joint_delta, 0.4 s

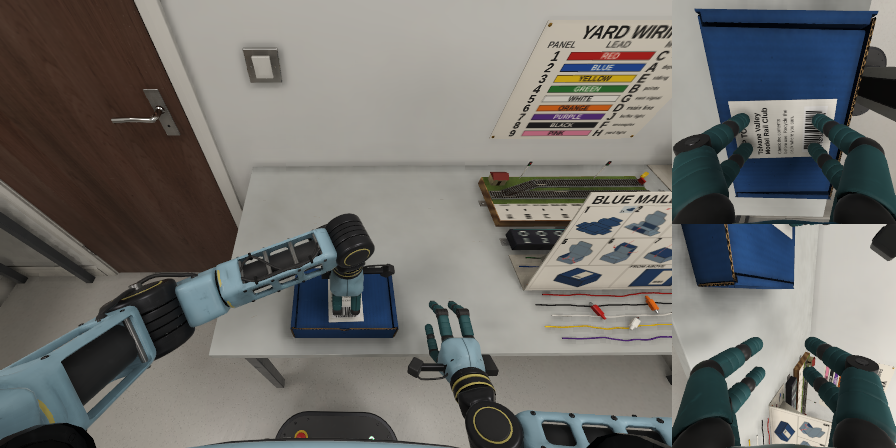R joints 15 66 -92 133 128 75 -72, 327 -206 920, 88 1 -47, 47 1 88, 43, tips 19 -29 131, 19 30 131, -19 29 131, -19 -30 131. L joints 41 10 -70 89 41 -95 69, 393 -16 882, 1 0 -100, -100 -2 -1, 64, tips 18 37 131, 19 -43 130, -19 -44 130, -19 36 131. Torso joints 812. Base. Head 1 53. Camera 125 0 1503, 60 1 -80, 2 -100 0

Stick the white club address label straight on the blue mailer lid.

R501500501500501499499501t499500500i500500500m500500500r500500500 L500499501492504502494521t500509500i500487500m500488499r500510500 B500500500
